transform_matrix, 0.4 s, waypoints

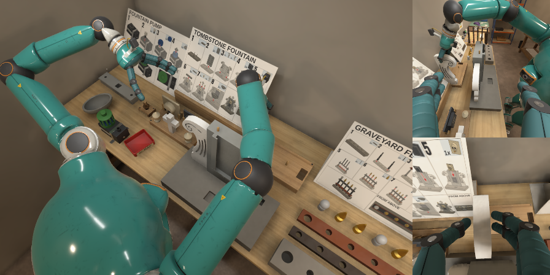R 629 108 291, 44 14 -89, 31 -95 0, 36, tips 0 -27 146, 12 26 147, -12 26 147. L 336 288 431, 28 -84 -46, -95 -32 0, 126, tips 0 75 145, 12 -74 146, -12 -74 147. Base. Camera 107 -317 1063, 31 45 -83, 82 -57 0
right matrix: 0.843 0.307 0.442 0.629 0.272 -0.952 0.141 0.108 0.464 0.001 -0.886 0.291; gripper: 0.036; thumb: 0.000 -0.027 0.146; index: 0.012 0.026 0.147; middle: -0.012 0.026 0.147
left matrix: 0.147 -0.948 0.283 0.336 -0.435 -0.318 -0.842 0.288 0.888 0.000 -0.459 0.431; gripper: 0.126; thumb: 0.000 0.075 0.145; index: 0.012 -0.074 0.146; middle: -0.012 -0.074 0.147
base: 0.000 0.000 0.000

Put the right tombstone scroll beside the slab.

right matrix: 0.843 0.307 0.442 0.629 0.272 -0.952 0.141 0.108 0.464 0.001 -0.886 0.288; gripper: 0.019; thumb: 0.000 -0.019 0.146; index: 0.012 0.016 0.147; middle: -0.012 0.016 0.147
left matrix: 0.146 -0.948 0.283 0.336 -0.435 -0.318 -0.842 0.289 0.888 -0.001 -0.459 0.431; thumb: 0.000 0.076 0.146; index: 0.012 -0.074 0.147
